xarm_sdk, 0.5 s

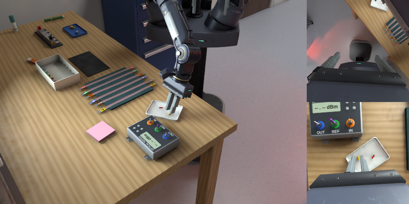R 656 -22 835, 28 -23 -93, -63 -77 0, 15. L 368 85 1111, 0 0 -100, 0 -100 0, 110. Camera 1536 107 1597, -75 -17 -63, -20 98 -3
right.set_servo_cartesian([655.9, -22.4, 834.6, 179.9, -21.5, -39.2])
right.set_gripper_position(117)
left.set_servo_cartesian([367.8, 85.0, 1111.1, 179.9, 0.1, 0.0])
left.set_gripper_position(850)

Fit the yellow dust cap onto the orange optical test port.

right.set_servo_cartesian([658.5, -25.2, 821.7, 180.0, -0.1, -39.6])
left.set_servo_cartesian([367.9, 84.6, 1111.1, 180.0, 0.1, 0.0])
